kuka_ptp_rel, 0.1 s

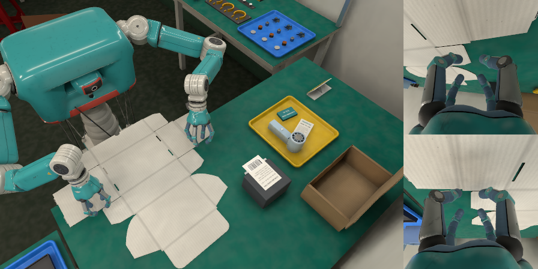R joints 62 32 -29 99 48 -110 3, 555 -178 40, 30 2 -95, 64 73 22, 45, tips 0 -30 123, 28 0 123, 0 28 123, -28 0 123. L joints 62 59 -39 108 70 -82 -1, 550 235 59, 38 -22 -90, -48 78 -40, 44, tips 0 29 123, 28 0 124, 0 -28 123, -28 0 123. Torso joints 264. Base. Camera 1050 -123 941, -47 35 -81, 59 81 0

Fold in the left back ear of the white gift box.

R: PTP_REL {A1 0.98, A2 -0.04, A3 -1.71, A4 0.15, A5 1.75, A6 -0.09, A7 2.33}
R: GRIP(54.8)
L: PTP_REL {A1 -2.12, A2 1.02, A3 2.37, A4 -0.73, A5 4.22, A6 3.13, A7 -6.75}
L: GRIP(54.0)
SET_torso({t1 1.8})
